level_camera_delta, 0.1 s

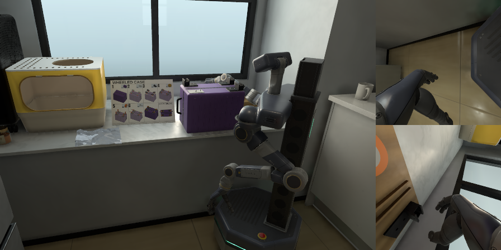R 186 612 2153, -10 50 86, -99 7 -16, 55, tips 15 12 124, 24 82 126, 7 81 125, -10 40 66, -21 39 60. L 209 963 1047, 24 86 -45, 79 -44 -43, 96, tips 15 12 123, 21 -106 124, 4 -106 125, -13 -107 122, -28 -104 102. Base. Camera 1392, 1 41 91, 100 -3 0

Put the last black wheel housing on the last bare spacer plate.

R499506500500500500501t500500500i500500500r500500500l500501500 L500500500 B500500500
